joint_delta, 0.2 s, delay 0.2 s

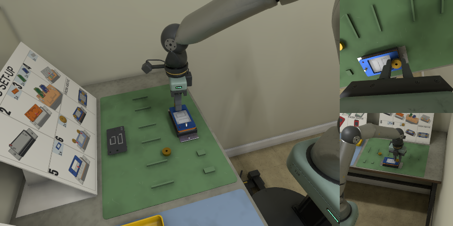R joints 34 22 -1 99 0 59 155, 458 -286 51, 0 0 -100, -17 -98 0, 25. Torso joints 402. Camera 596 238 498, -15 -73 -67, -97 26 -6

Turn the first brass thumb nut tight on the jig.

R491499488499505502551490
